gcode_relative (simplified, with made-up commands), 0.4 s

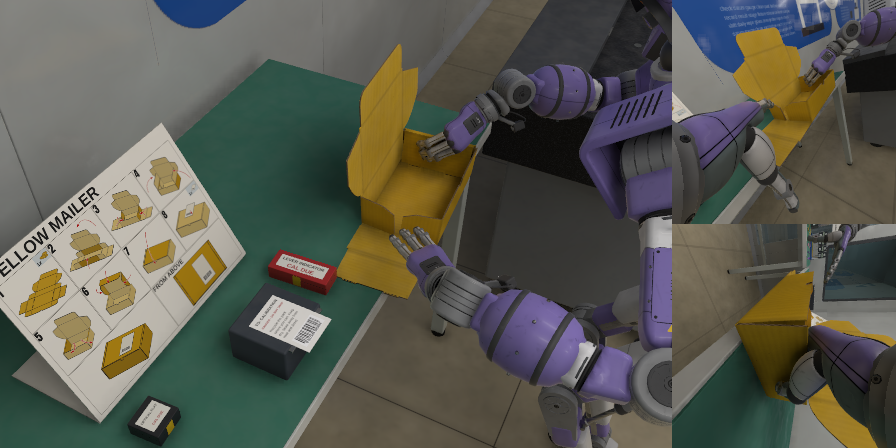R 520 -83 839, 77 9 -63, -7 100 5, 15, tips 12 33 123, 19 64 125, 4 62 124, -13 58 121. L 347 297 871, 6 -35 -93, -77 58 -27, 96, tips 4 12 121, 27 -143 97, 4 -153 102, -18 -147 95. Base. Camera 89 1122 1821, 35 -63 -69, -88 -48 -1

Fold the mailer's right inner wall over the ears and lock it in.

T1 G91 G1 X0.0 Y0.0 Z0.0 A0.0 B0.0 C0.0 S0.2
T2 G91 G1 X-16.2 Y30.1 Z3.8 A12.4 B-3.9 C-0.9 S96.0
